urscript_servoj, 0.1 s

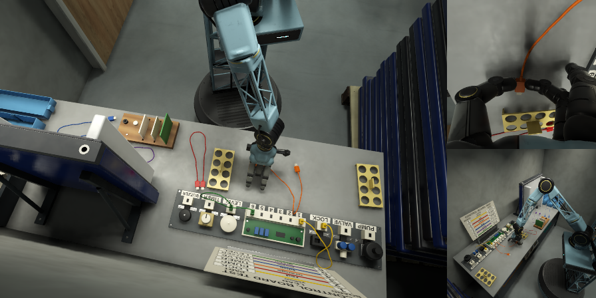R joints 23 46 26 118 -60 24 71, 654 -33 30, 11 -6 -99, 93 -34 12, 14, tips 0 -21 158, 30 95 177, 0 16 159, -30 94 176. Torso joints 466. Base. Camera 993 -209 1140, -36 3 -93, 15 99 -3
servoj([0.3979, 0.8005, 0.4463, 2.0561, -1.0527, 0.4218, 1.2453])
rq_move(232)
set_thumb([0.000, -0.021, 0.158])
set_index([0.030, 0.095, 0.177])
set_middle([0.000, 0.016, 0.159])
set_ring([-0.030, 0.094, 0.176])
set_torso([0.466])
set_base([0.000, 0.000, 0.0000])

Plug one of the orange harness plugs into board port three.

servoj([0.3631, 0.8079, 0.4074, 2.0574, -1.0843, 0.3961, 1.2856])
rq_move(255)
set_thumb([0.000, -0.002, 0.145])
set_index([0.030, 0.094, 0.177])
set_middle([0.000, -0.010, 0.143])
set_base([0.000, 0.000, -0.0001])
